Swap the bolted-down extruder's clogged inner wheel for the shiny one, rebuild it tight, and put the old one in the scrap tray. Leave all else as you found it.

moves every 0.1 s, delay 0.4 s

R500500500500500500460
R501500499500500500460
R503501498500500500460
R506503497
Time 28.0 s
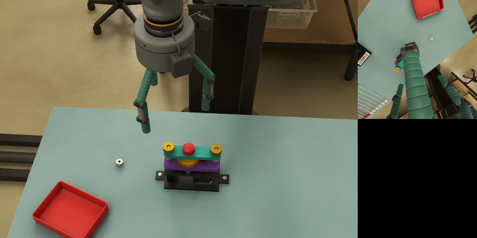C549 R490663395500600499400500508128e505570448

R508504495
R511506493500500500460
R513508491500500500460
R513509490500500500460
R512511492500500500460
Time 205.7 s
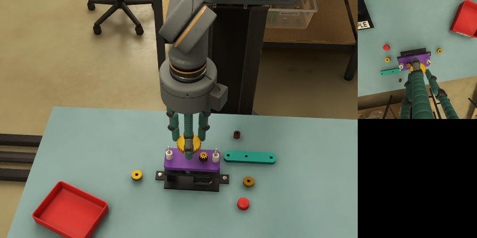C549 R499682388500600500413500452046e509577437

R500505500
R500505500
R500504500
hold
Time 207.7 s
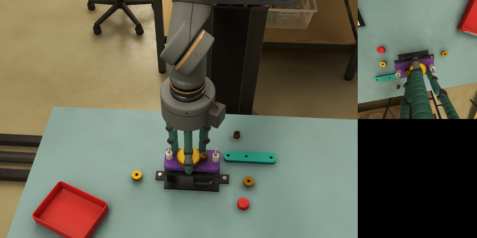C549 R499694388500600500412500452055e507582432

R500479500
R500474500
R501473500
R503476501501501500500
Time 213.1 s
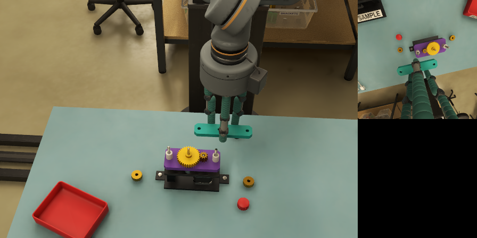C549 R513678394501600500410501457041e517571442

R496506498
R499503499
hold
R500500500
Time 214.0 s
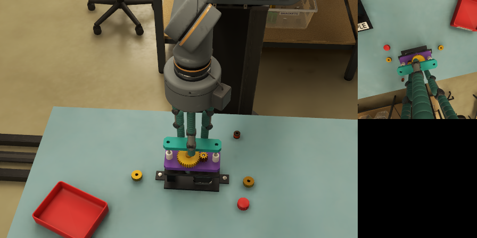C549 R501682390500600500409500457041e510576438

R500503500
R500505500
R500505500
R500505500
R500505500
R500505501
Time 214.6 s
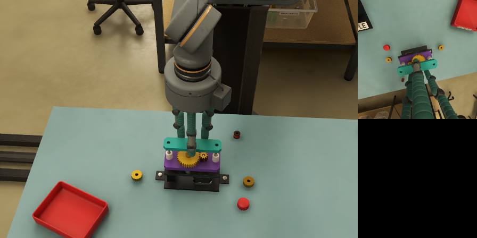C549 R501683390500600500409500457041e510576437

R500505501
R500505500
R500505500
R500505500
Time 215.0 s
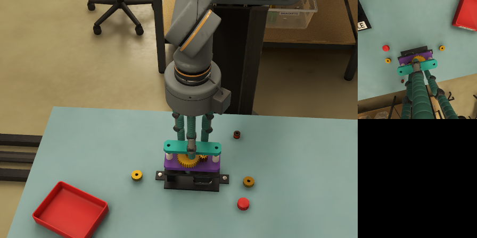C549 R501685390500600500409500458041e510577437

R500505500
R500504500
R500504500
R500504500
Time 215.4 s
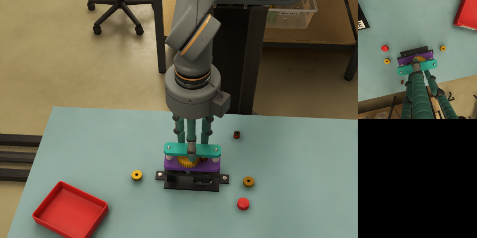C549 R501688390500600500409500457041e509578436

hold
hold
R500501500500500500512
hold
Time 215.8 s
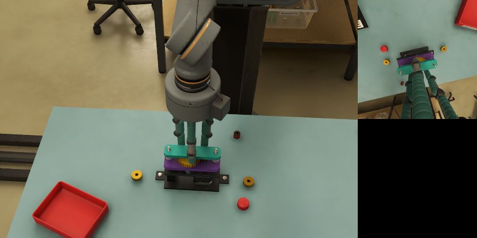C549 R501689390500600500410500457041e509579435

hold
hold
R500500500
hold
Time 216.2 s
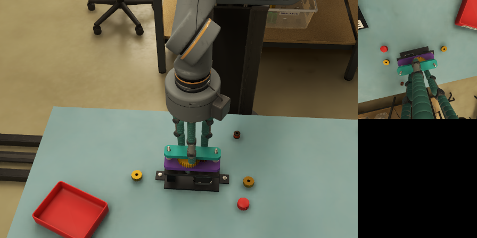C549 R501689390500600500409500457043e509579435

R500497500500496500500
R500491500500488500500
R500484500500483500500
R501477500500481500500
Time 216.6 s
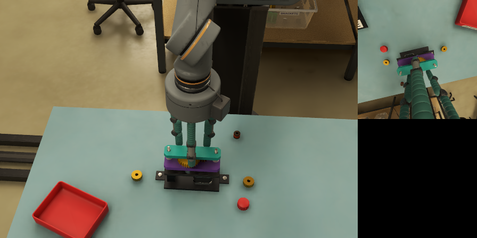C549 R501690390500600500409500457053e509579435

R508472498500480500483
R521471496500480500500
R534475493500481500500
R544484491501481500500
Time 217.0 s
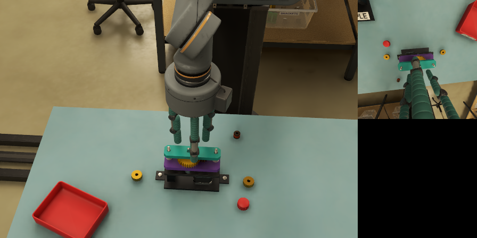C549 R501685390500600500419500442053e509577437

R547499490501481500500
R544518491500481500500
R534534493500481500500
R525544495500481499500
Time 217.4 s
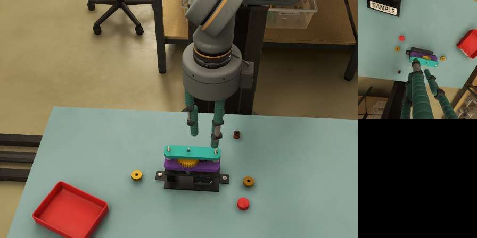C549 R515673387500600499443500418036e517573440

R515549496500481499500
R508547498499481499500
R504540500499484499500
R501528501499490500500
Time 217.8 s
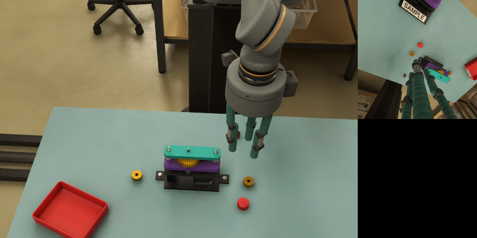C549 R530685384500600500469500405036e526579432

R499516500499496500500
hold
hold
R500500500500500500500
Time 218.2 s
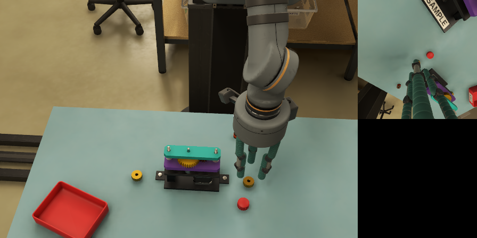C549 R533701383500600500490500400036e528587426

hold
R500500500
hold
hold
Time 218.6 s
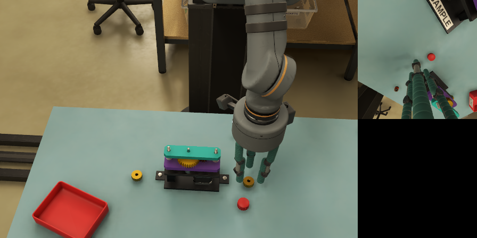C549 R533704383500600500493500400036e528589425

hold
R500507500
R500514500
R500517500
R500516500
R500512500
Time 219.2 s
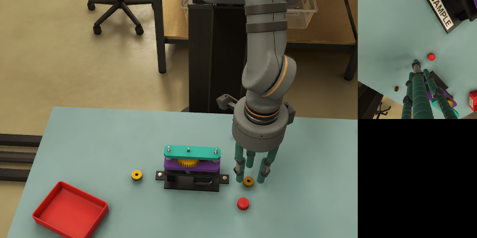C549 R533704383500600500493500400036e528590424

R500507500
R500503500
R500501500500500500477
hold
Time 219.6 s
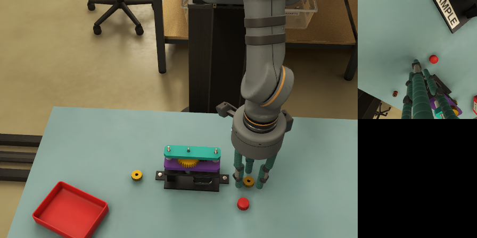C549 R533711383500600500493500400036e528594422

hold
hold
hold
R500495500500492500500
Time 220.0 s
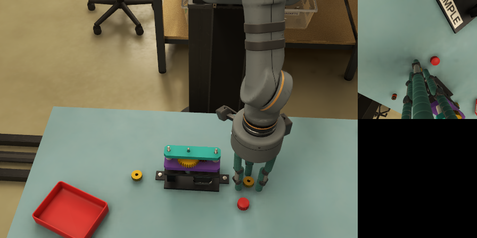C549 R533713383500600500493500400032e528594421

R500488500500484500500
R499476500500480500500
R498466500500480500500
R496458501500481500500
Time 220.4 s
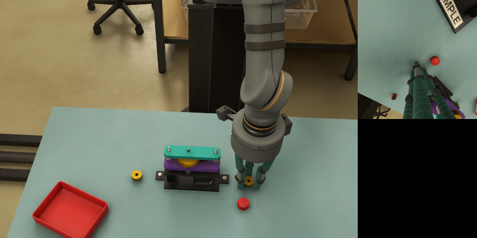C549 R533712383500600500494500400024e528594422

R492453502501481500500
R486454503501481500500
R479458503501481500500
R471469505501481500500
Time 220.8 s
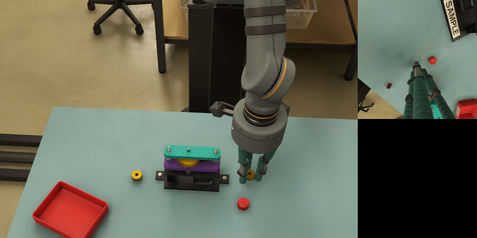C549 R532703383500600499520499402023e527588426

R467480506501481500500
R472496505500481499500
R479507504500482500500
R489510502500487500500
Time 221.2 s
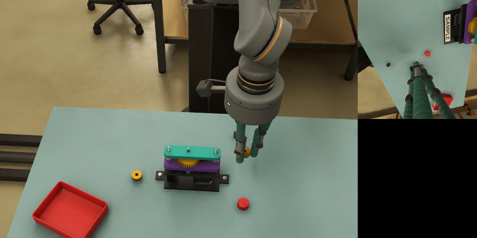C549 R525681385500600499550500414023e520577436

R497507500500493501500
hold
R500501500
hold
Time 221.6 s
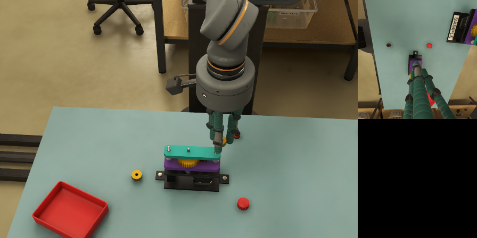C549 R514681387501600500572500430023e514577438

hold
hold
hold
R500501500
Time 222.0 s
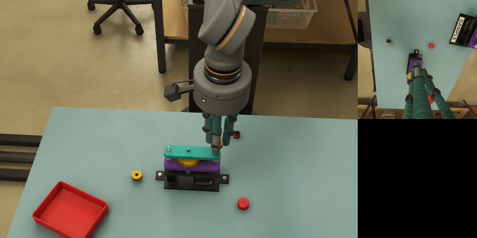C549 R514682387500600500574500433023e514577437

R500503500
R500505500
R500505500
R500505500
R500505500
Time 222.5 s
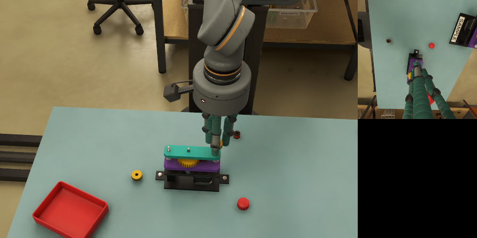C549 R514682387500600500574500433023e514577437

R500505500
R500505500
hold
R500501500
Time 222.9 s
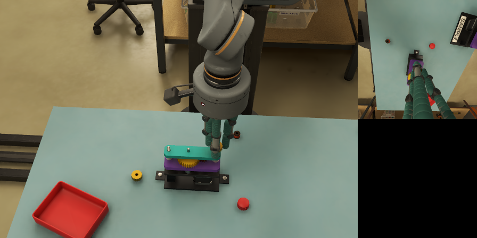C549 R514685387500600500574500433023e514578436

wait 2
R500501500500513499500
R500501500500528500500
R500501500500541500500
R500501500500550500500
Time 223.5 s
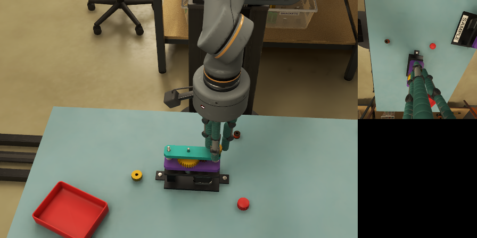C549 R514686387500600500574500433023e514579436

R500501500500555500500
R500500500500556500500
R500500500500556500500
R500500500500556500500
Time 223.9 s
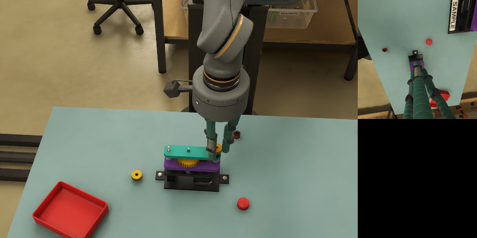C549 R514686387500600500536500407023e515578435

R500500500500556500500
R500500500500554500500
R500500500500555500500
R500500500500556501500
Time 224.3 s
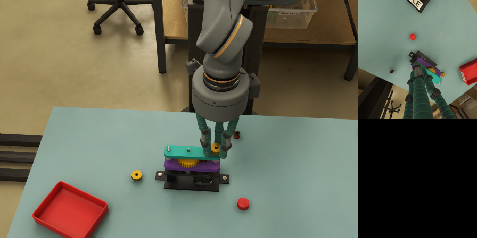C549 R514686387500600500454500411023e516578435

R500500500501556501500
R500500500500556500500
R500500500500555500500
R500500500500555500500
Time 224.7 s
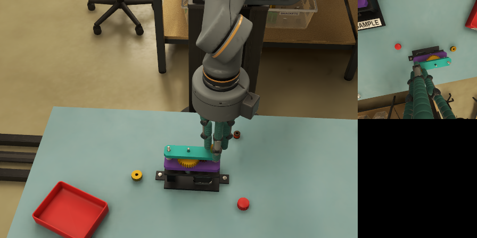C549 R514686387500600499404500474023e518577434

R500500500500556501500
R500500500500556501500
R500500500500555501500
R500500500500555501500
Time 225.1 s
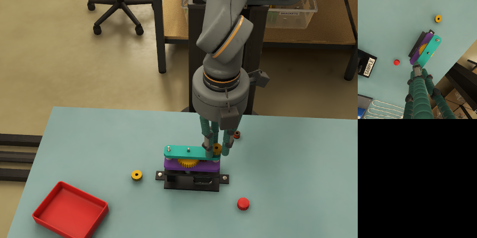C549 R514686387500600500415500553023e520577434

R500500500500556501500
R500500500500556501500
R500500500500555502500
R500500500500555502500
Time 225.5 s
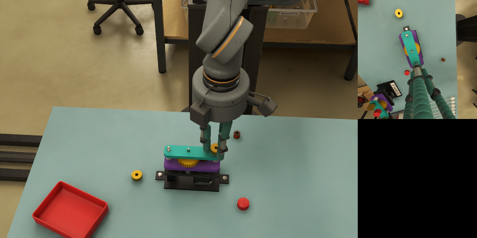C549 R514686387500600500473500596023e521578434

R500500500500556501500
R500500500500556501500
R500500500500555501500
R500500500500551501500
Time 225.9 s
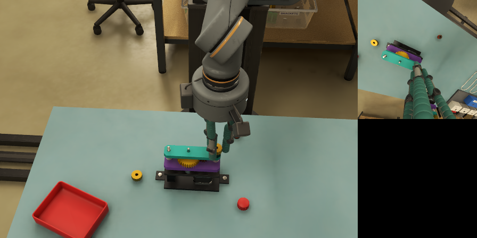C549 R514686387500600500553500585023e524578434

R500500500501532501500
R500500500501512501500
hold
hold
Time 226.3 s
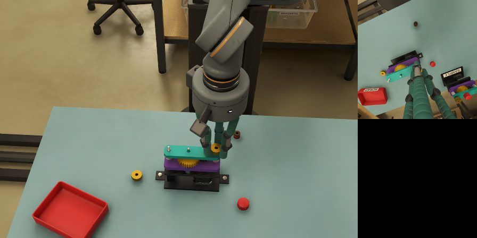C549 R514686387500600500600500507023e526579434

R500500500500498499512
R500500500500492499500
R500500500500474500500
R501500500500455500500
